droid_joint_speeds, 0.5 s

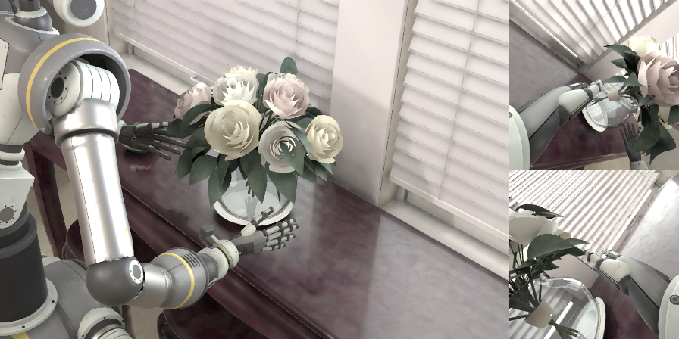R joints -8 43 -13 101 -120 -39 -110, 500 -309 774, 76 64 11, 64 -77 -1, 40, tips 58 74 73, 29 122 79, 5 129 85, -20 124 79, -41 104 68. L joints 30 50 -55 121 19 -3 116, 464 4 827, -7 -100 -3, -96 6 28, 32, tips 58 -74 73, 27 -114 88, 5 -122 93, -18 -115 89, -39 -97 77. Torso joints 174. Camera -383 -1218 1725, 58 60 -55, 73 -68 2

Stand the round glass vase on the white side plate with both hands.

[-0.11, 0.02, 0.02, 0.04, -0.01, -0.06, 0.01, 0.51, 0.000, 0.000, 0.000, 0.000, 0.000, 0.000, 0.000, 0.000, 0.000, 0.000, 0.000, 0.000, 0.000, 0.000, 0.000, -0.14, 0.08, 0.09, 0.09, -0.01, 0.02, -0.02, 0.49, 0.000, 0.000, 0.000, 0.001, -0.011, -0.013, 0.000, -0.013, -0.015, -0.001, -0.011, -0.012, -0.003, -0.009, -0.011, 0.000]
